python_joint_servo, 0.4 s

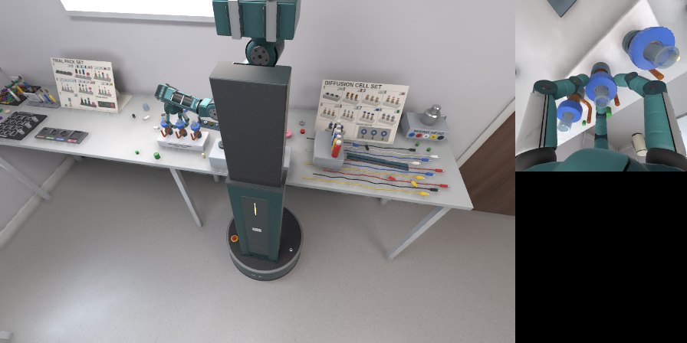R joints -84 31 71 -36 -85 -116, 195 489 127, -1 0 -100, -95 -31 1, 43, tips 0 -30 152, 26 15 152, -26 15 152. Torso joints 835. Base. Camera -699 -157 986, 60 16 -79, 21 -98 -3
arm.servo_j([-1.465, 0.545, 1.241, -0.625, -1.482, -2.030])
arm.gripper.move(0.043)
arm.move_thumb(0.000, -0.030, 0.152)
arm.move_index(0.026, 0.015, 0.152)
arm.move_middle(-0.026, 0.015, 0.152)
torso.move(0.835)
base.move(0.000, 0.000, 0.000)

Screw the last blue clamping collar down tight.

arm.servo_j([-1.463, 0.791, 0.773, -0.644, -1.839, -1.228])
arm.gripper.move(0.028)
arm.move_thumb(0.000, -0.021, 0.149)
arm.move_index(0.015, 0.009, 0.148)
arm.move_middle(-0.014, 0.008, 0.147)
